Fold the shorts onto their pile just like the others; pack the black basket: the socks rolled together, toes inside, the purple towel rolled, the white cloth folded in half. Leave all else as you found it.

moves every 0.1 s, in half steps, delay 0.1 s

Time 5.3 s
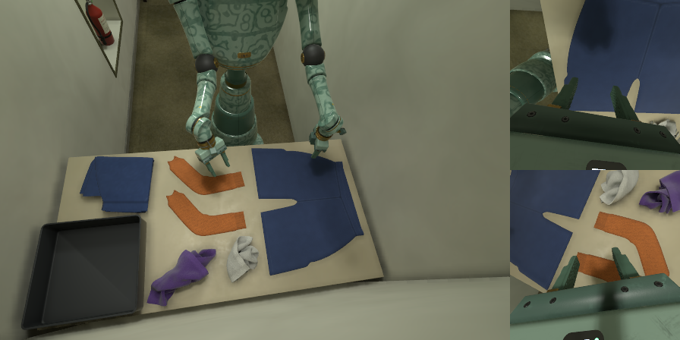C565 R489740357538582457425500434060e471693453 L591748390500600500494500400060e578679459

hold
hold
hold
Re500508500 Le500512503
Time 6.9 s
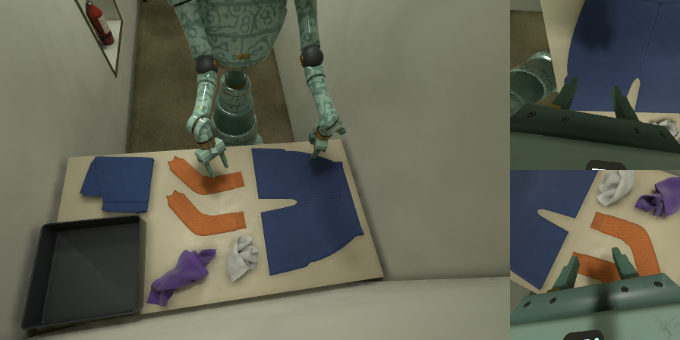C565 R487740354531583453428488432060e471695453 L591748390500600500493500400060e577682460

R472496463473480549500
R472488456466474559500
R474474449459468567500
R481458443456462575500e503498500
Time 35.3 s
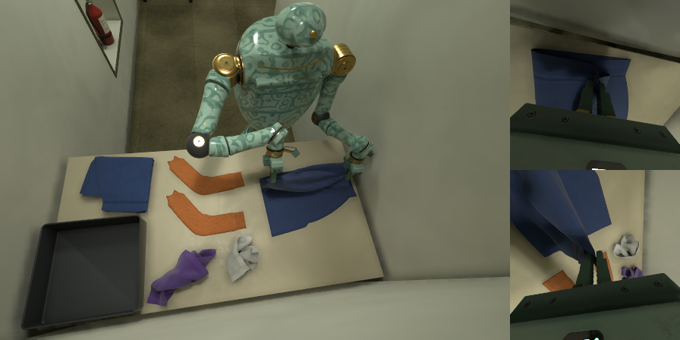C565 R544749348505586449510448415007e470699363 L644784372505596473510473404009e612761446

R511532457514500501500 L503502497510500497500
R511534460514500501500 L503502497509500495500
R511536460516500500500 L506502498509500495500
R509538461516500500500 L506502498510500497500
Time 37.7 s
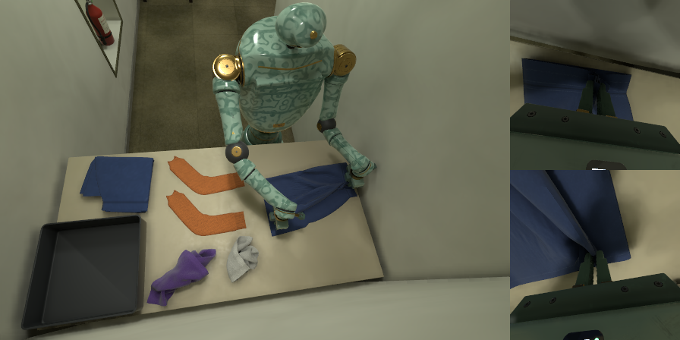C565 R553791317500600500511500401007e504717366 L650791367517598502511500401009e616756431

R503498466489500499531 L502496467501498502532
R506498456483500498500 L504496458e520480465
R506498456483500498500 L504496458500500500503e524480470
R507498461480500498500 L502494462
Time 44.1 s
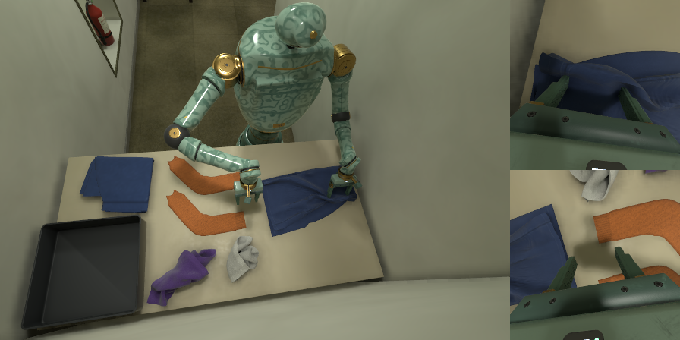C565 R517763331503597475402498482069e449703373 L633792349505591458402497482090e636755443

L503498463
L503498466
L503498466
L502498465
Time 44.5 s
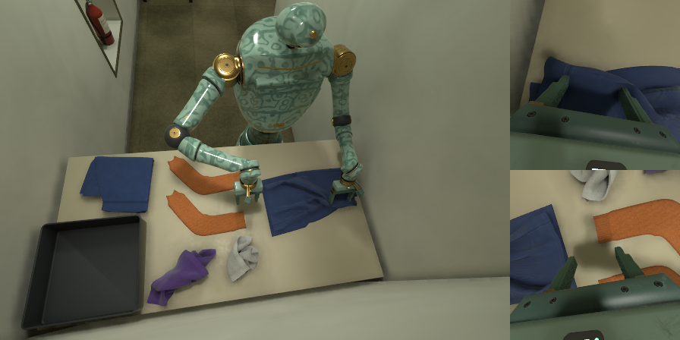C565 R517763331503597475402498482069e449703373 L634792342505591458402497482090e636753437

L500498466498500501500
L500498466
L502496465
L502494459
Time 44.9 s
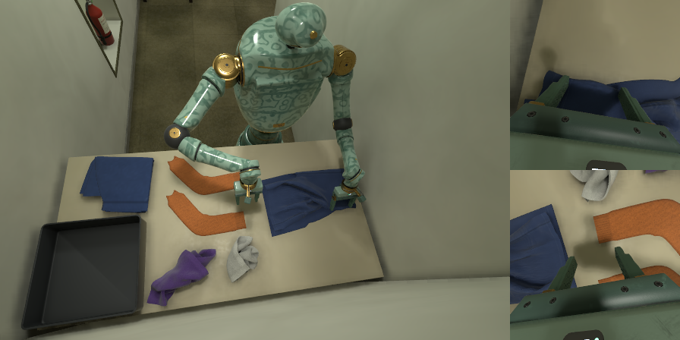C565 R517763331503597475402498482069e449703373 L634792334504591458402496482090e635751430

L501492457
L499490464
L497488474500500500500
L491484486504500499500
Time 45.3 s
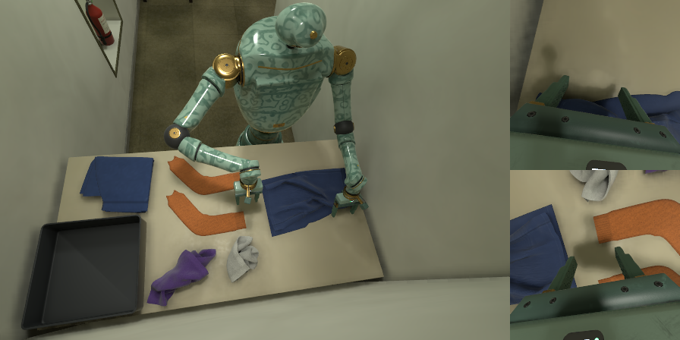C565 R517763331503597475402498482069e449703373 L634791326504591458402497482090e633747422

L490480498508500501500
L490476503511500501500
L490472503511500501500
L488466505511500501500
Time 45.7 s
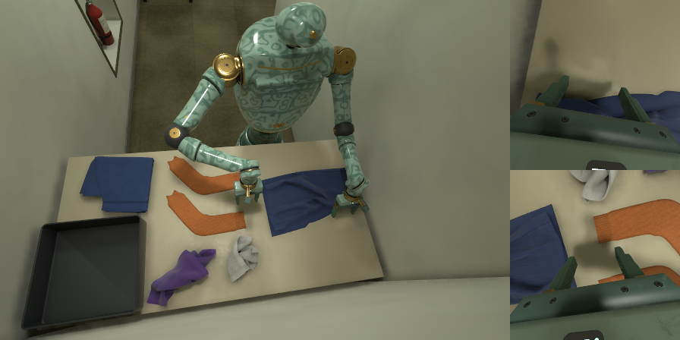C565 R517763331503597475402498482069e449703373 L632786325504593464402497482090e631744417

L488460507511500501500
L486456509511500501500
L486458509511500501500
L493472504507500502500
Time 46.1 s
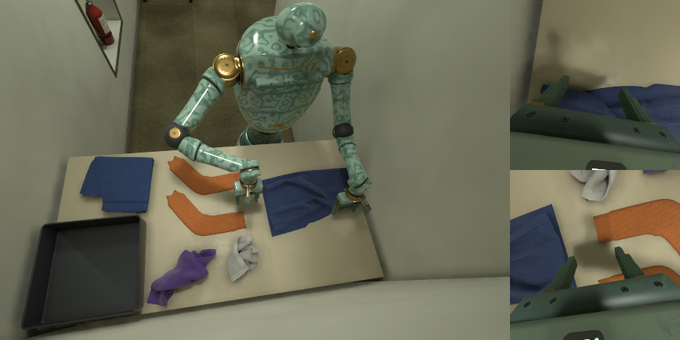C565 R517763331503597475402498482069e449703373 L629777326503596472402498482090e628741412

L497490503
hold
hold
R506502498501486502500 L472496516502506499497
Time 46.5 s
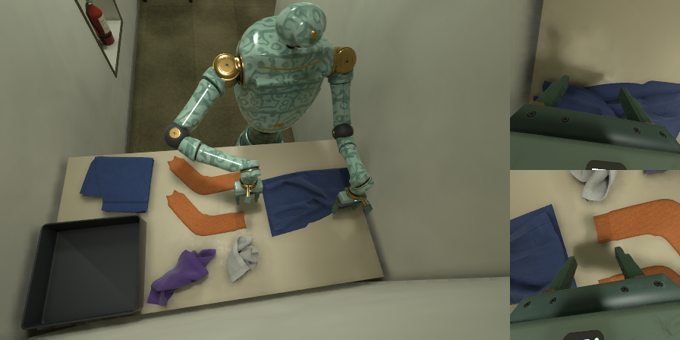C565 R517763331503597475402498482069e449703373 L629775327502596474402497482090e627740411

R512506495505472503497 L442494530502512499496
R513510494507468505500 L428494539502516499500
R515508493507468505500 L428494539503516500497
R516508494507468505500 L431494539503514500500
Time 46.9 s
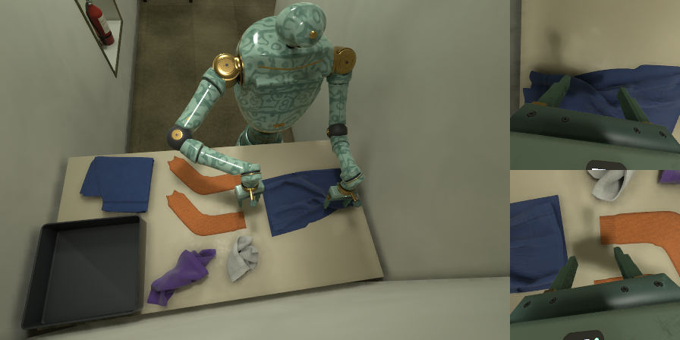C565 R519765330504598479407496463066e451704372 L617774333501597474400498491083e623744414

R515508493505468503496 L431494539503514500500e468518518
R515510493505466503500 L428494539503516500500
R513508494507468505500 L430494537503516500496
R513508494507468505500 L431494536503516500500
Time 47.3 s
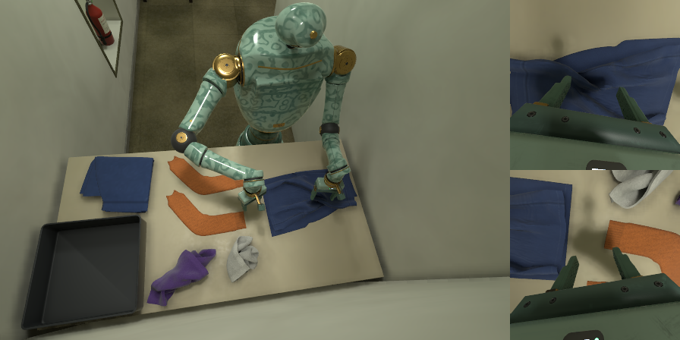C565 R523767328506599485419496441062e455705370 L602773341498597476400498502079e615749418

R512508493505468503497 L432494538502514499500
R513508494505468503500 L431494539502514499500
R513508494505468506500 L431494536503514500496
R515508493505468506500 L430494537503516500500
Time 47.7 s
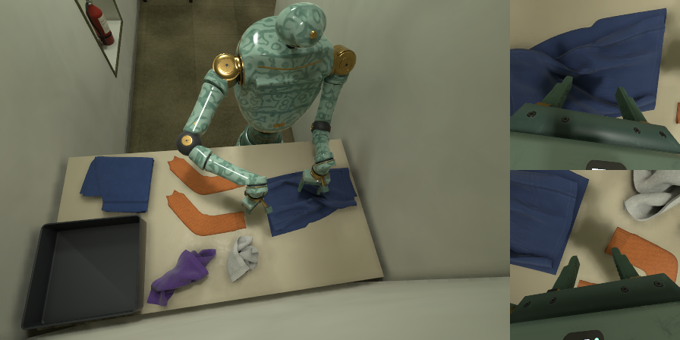C565 R526769327505600492438496421059e461706368 L585772350496597478401499514075e604752423

R514508491505468503496 L431494536503516500497e472504513
R512508493505468503500 L430494537503516500500e489502506
R513508494507468505500 L431494539503514500500e490502503
R515508493507468505500 L432494538503514500500e488500502
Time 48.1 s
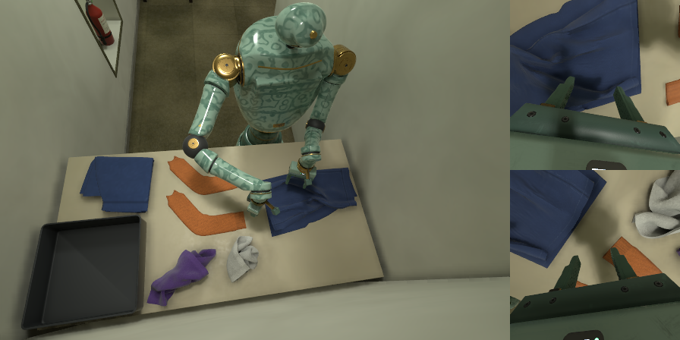C565 R528771325503600496457498410055e465707366 L571770357494598479403499524072e600752425

R512506493505470503500 L436494535503514500500e495498497
R507504496503480503500 L459496523502510499500e501496494
L486500509500504500497
L498500501501500502497
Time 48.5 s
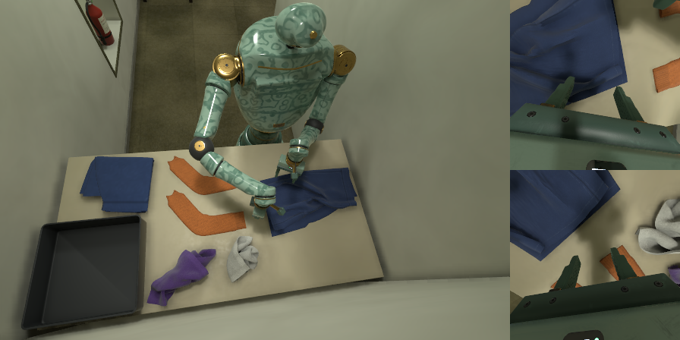C565 R531772324500600500474500404055e471708365 L561769362493598481405499532071e599752425

hold
hold
hold
hold
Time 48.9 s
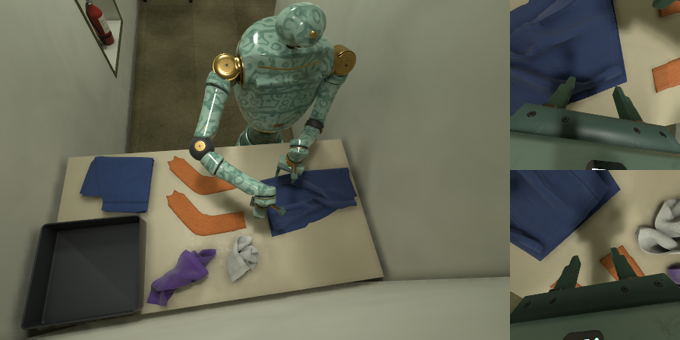C565 R531772324500600500473500404055e471708365 L561770362492598481405498532069e599752425

hold
hold
hold
Le522498489
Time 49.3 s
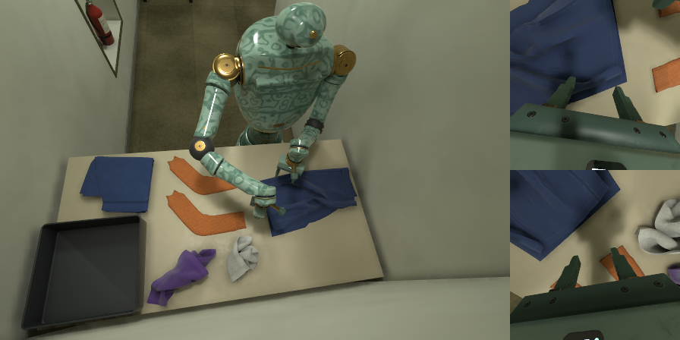C565 R531772324500600500473500404055e471708365 L561770362492598481405498532069e599752425

hold
R500498500
hold
hold
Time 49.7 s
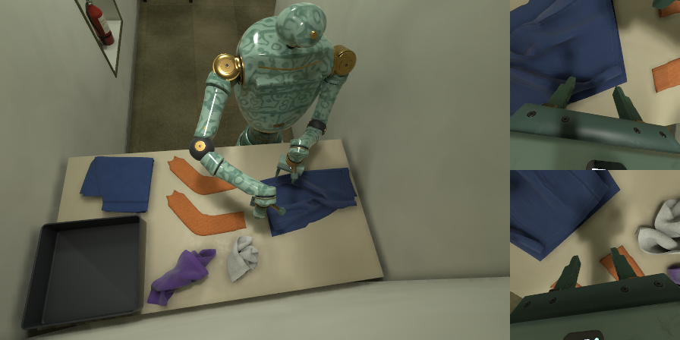C565 R531772324500600500473500404055e471708365 L561770362492598481405498532069e601752423

hold
hold
B500500504
B499499515
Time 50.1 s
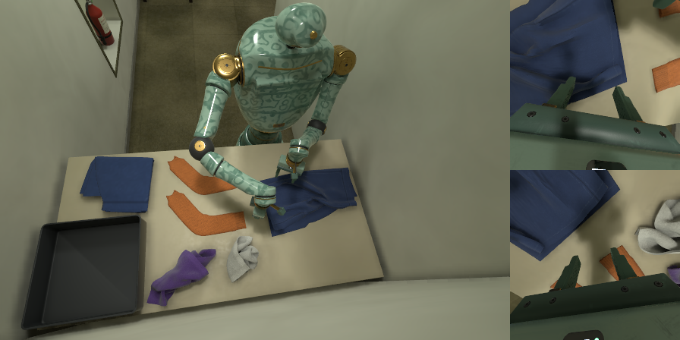C565 R531772324500600500473500404055e471708365 L561770362492598481405498532069e601752424

B498497530
B497496544
B497495556
B496494565
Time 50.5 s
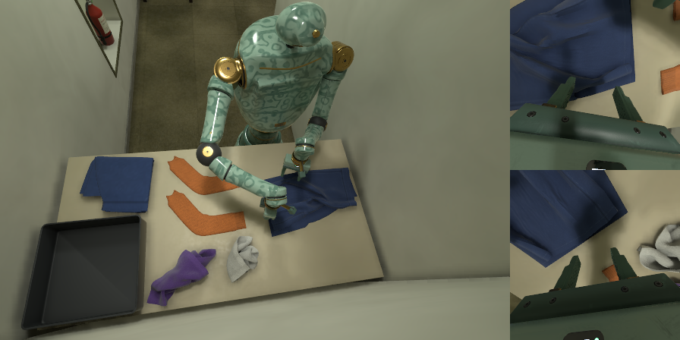C565 R546772324500600500486500401055e482708357 L571770366495598481402498520069e604752431

B496493570
B496493573
B496494571
B496494565
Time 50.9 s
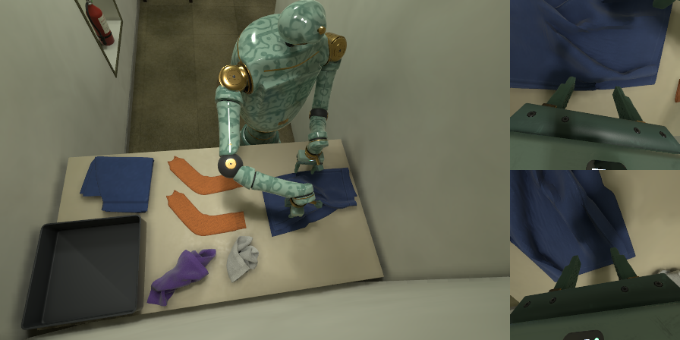C565 R570772327500600500505500400055e498708348 L587770373498598480400498501069e606752442

B496495558
B497496547
B498497535
B499498519
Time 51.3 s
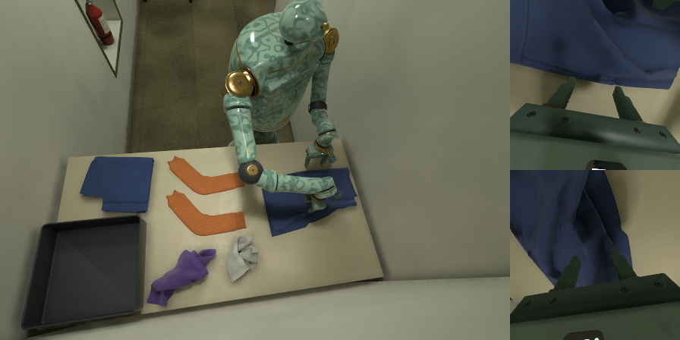C565 R590772334500600500522500402055e518708342 L599770382502598480401498484069e606752455

hold
hold
hold
hold
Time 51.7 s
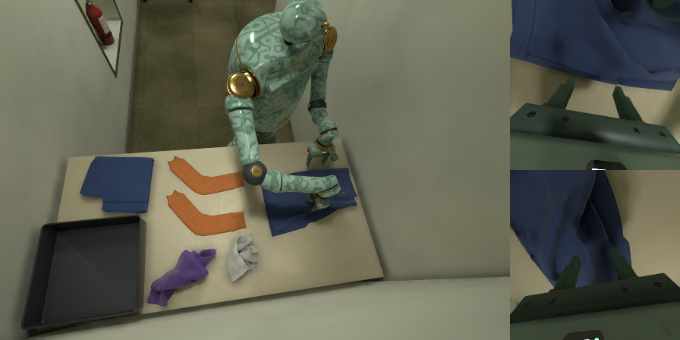C565 R591772334500600500523500403055e520708341 L600770382502598480402498483069e606752456

R502516496500498500500
R505532491500496500503
R507538489500496500500
R507536489500496500500
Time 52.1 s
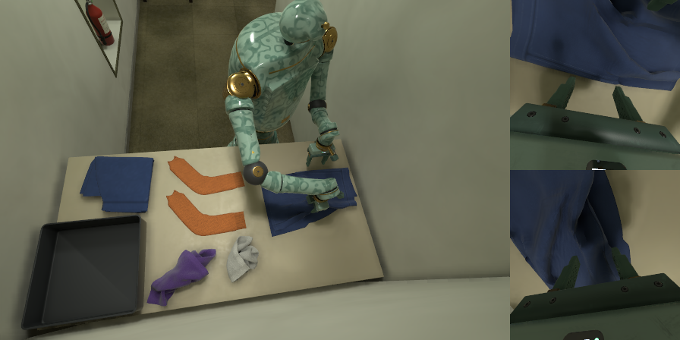C565 R592777333500600500524500403058e521710342 L600770382502598480402498483069e606752456

R505538493500496500500
R503538495499496498500
R502538496499496498500
R500538497
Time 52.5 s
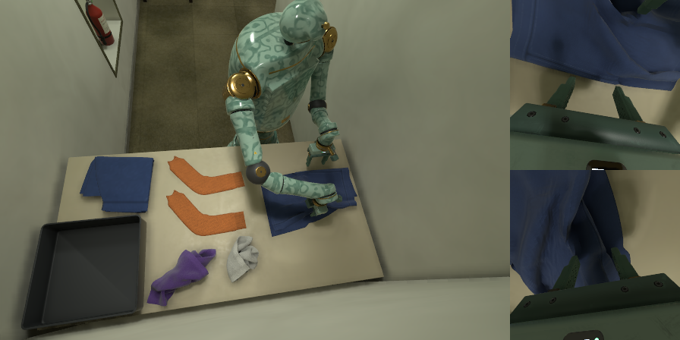C565 R593785331500600500527500404058e523714345 L600770382502598480402498483069e606752455

R499538498
R500536500
R500522500
hold
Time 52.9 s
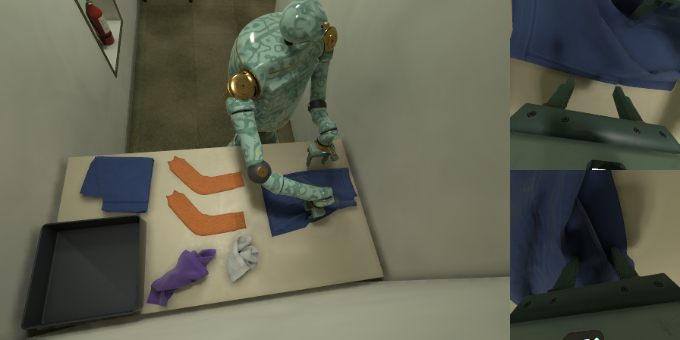C565 R594793331500600500528500404058e525719348 L600770382502598480402498483069e606752456

hold
hold
hold
hold
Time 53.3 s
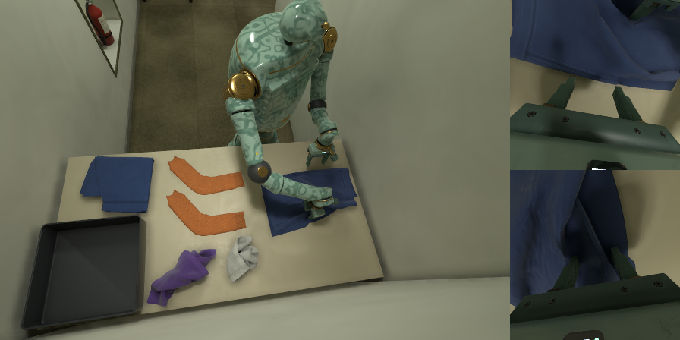C565 R593793331500600500528500404058e525719348 L600770382502598480402498483069e606752456

hold
hold
hold
R501500502500500500492
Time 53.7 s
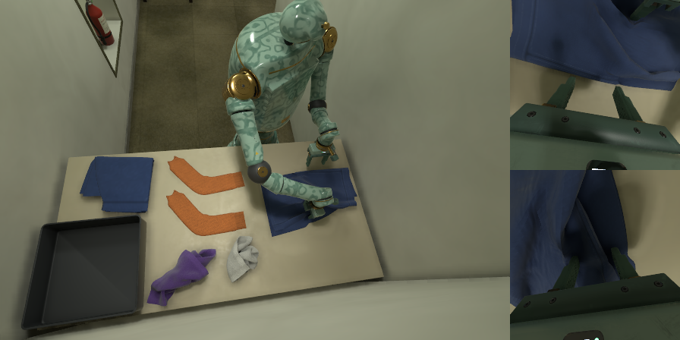C565 R593793331500600500528500404058e525719348 L600770382502598480402498483069e606752456

hold
hold
hold
R500498500500500500490
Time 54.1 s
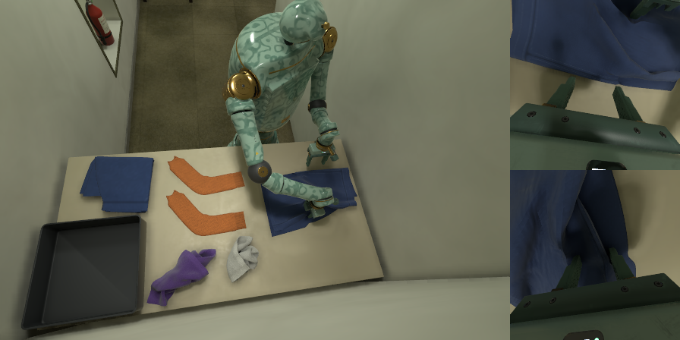C565 R594793331500600500528500404050e526719348 L600770382502598480402498483069e606752456

hold
R500498500500500500497
R500500500500500500490
hold
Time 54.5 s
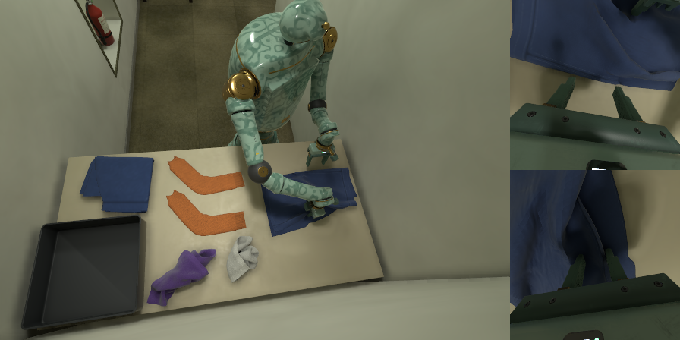C565 R594793331500600500528500404030e526719348 L600770382502598480402498483069e606752456

R498500501500500500497
hold
hold
R500498500498500501490
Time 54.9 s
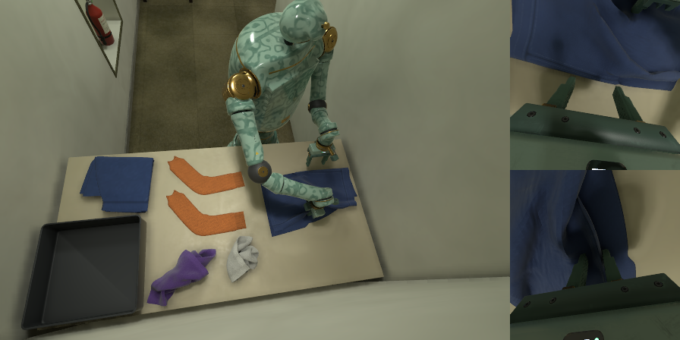C565 R594793331500600500528500404027e526719348 L600770382502598480402498483069e606752456

R500498500498500501490
hold
hold
R500500500500500500491
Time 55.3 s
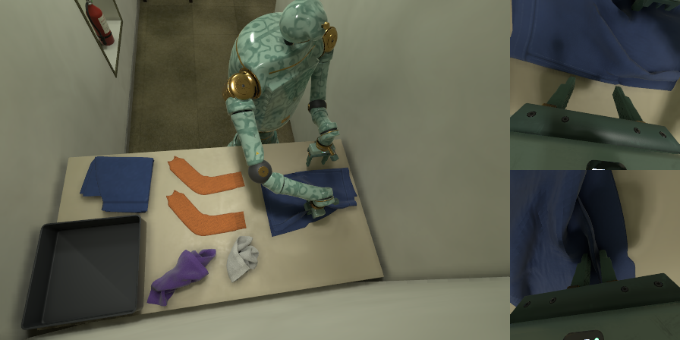C565 R594793331500600500528500404018e526719348 L600770382502598480402498483069e606752456

hold
hold
hold
R498500501500500500495
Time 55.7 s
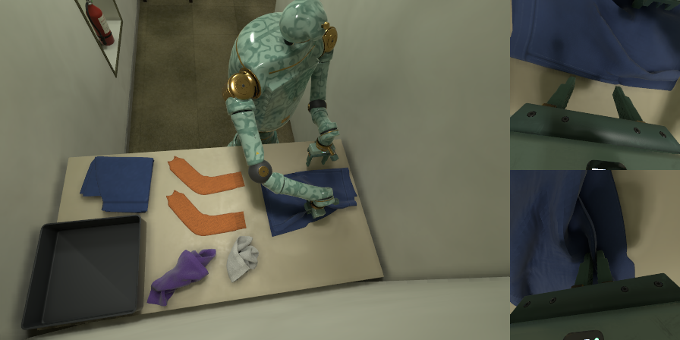C565 R594793331500600500528500404009e526719348 L600770382502598480402498483069e606752456

R498500501500500500495
hold
hold
hold
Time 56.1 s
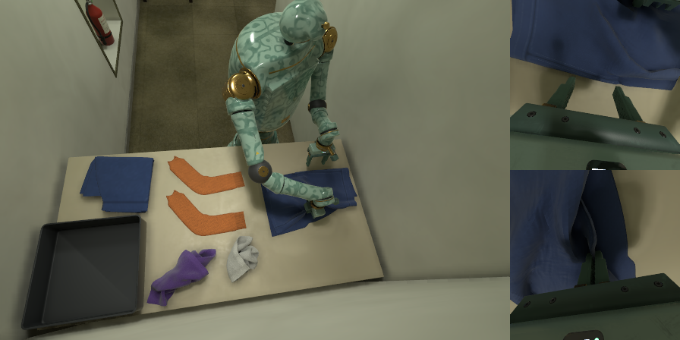C565 R594793331500600500528500404003e526719348 L600770382502598480402498483069e606752456

R500502500500500500490
hold
hold
hold
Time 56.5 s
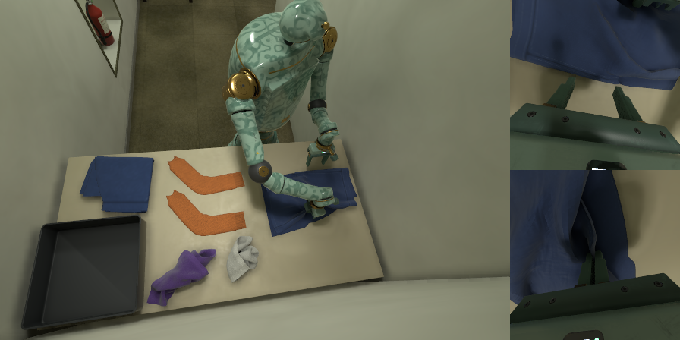C565 R594793331499600500528500404003e526719348 L600770382502598480402498483069e606752456

hold
hold
hold
R499484498
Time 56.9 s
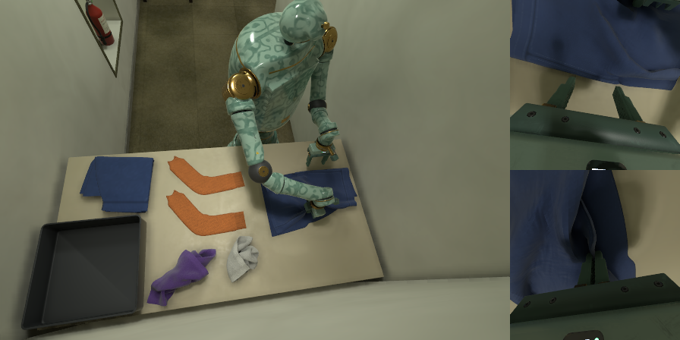C565 R594793331499600500528500404003e526719348 L600770382502598480402498483069e606752456

R497466497499502498500
R499458496
R501462494500502500500
R502470493
